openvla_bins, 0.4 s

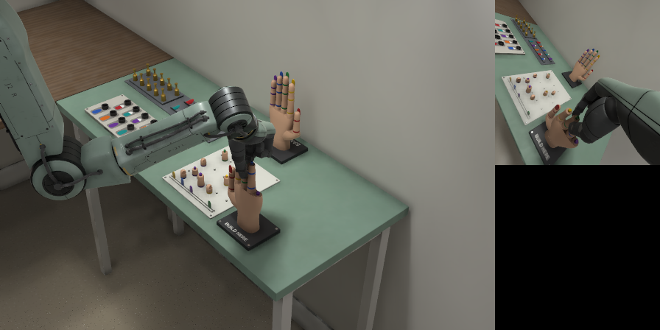R -1 5 1471, -1 79 61, 41 -55 73, 4, tips 20 39 148, 24 69 149, 8 55 76, -14 52 67. Base. Camera 1066, 0 -80 -60

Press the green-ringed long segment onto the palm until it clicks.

127 120 123 128 128 128 12 127 117 131 128 138 131 128 128 128 128 128 128 128 128 128
